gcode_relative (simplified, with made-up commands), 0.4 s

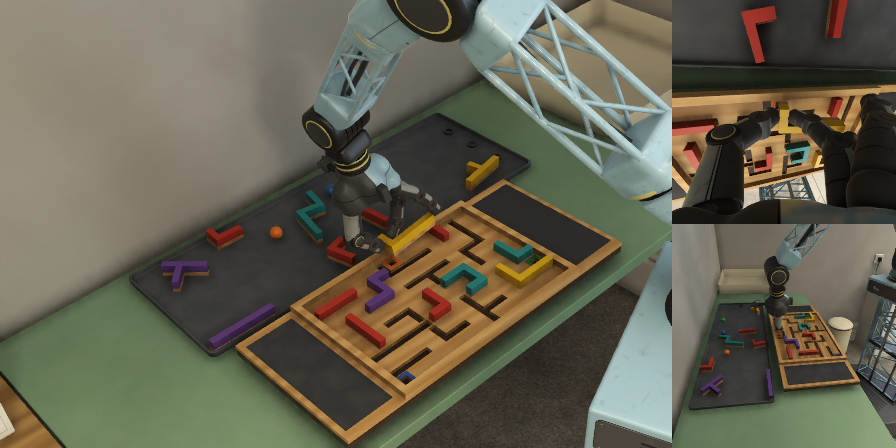R 656 -166 98, -15 -21 -97, -34 -91 25, 9, tips 0 -17 176, 30 106 171, 0 15 178, -30 100 173. Base. Camera -22 1083 1231, 42 -67 -61, -88 -48 -7

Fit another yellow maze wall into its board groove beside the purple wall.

G91 G1 X-2.7 Y17.7 Z-4.4 A-0.6 B0.7 C0.7 S0.0
